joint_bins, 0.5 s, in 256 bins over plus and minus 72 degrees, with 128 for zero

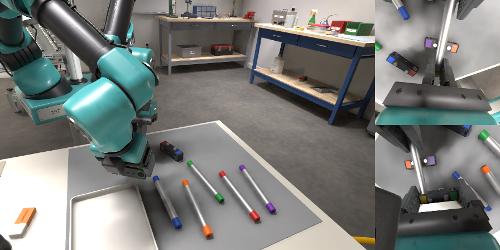R joints -5 58 67 4 70 -119, 717 -158 67, -26 37 -89, 82 57 0, 80. L joints -30 54 97 -25 31 -5, 632 -89 65, 11 -17 -98, -82 -57 0, 14. Camera 1088 -352 398, -62 61 -49, 69 72 4

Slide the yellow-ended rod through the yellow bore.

128 128 128 128 128 128 189 125 136 111 134 137 124 0
